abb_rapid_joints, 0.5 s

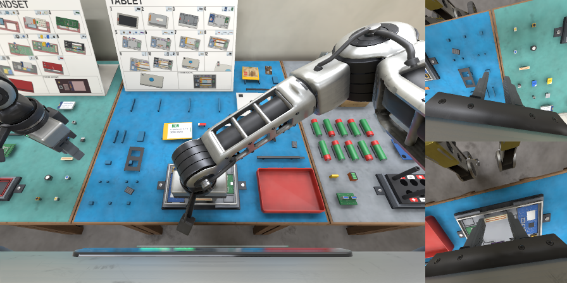R joints 80 3 -117 114 -113 71 -62, 243 26 40, 3 -1 -100, 0 100 -1, 49. L joints 82 82 -101 121 79 -74 16, 334 350 112, 0 0 -100, 41 91 0, 32. Torso joints 463. Base. Head 0 58. Camera 109 0 519, 53 0 -85, 0 -100 0
T_ROB_R: MoveAbsJ [79.9,3.1,-116.6,113.9,-112.7,71.2,-62.4], vmax, fine, tool0;
T_ROB_R: g_MoveTo 49.1;
T_ROB_L: MoveAbsJ [82.1,82.0,-101.3,120.7,79.0,-74.0,16.1], vmax, fine, tool0;
T_ROB_L: g_MoveTo 32.0;
Set_torso [462.9];
Set_base [0.0,0.0,0.0];
Set_head [0.0,58.0];

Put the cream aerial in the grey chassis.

T_ROB_R: MoveAbsJ [78.8,1.0,-119.2,113.9,-118.2,72.5,-58.0], vmax, fine, tool0;
T_ROB_R: g_MoveTo 45.1;
Set_head [0.0,57.9];
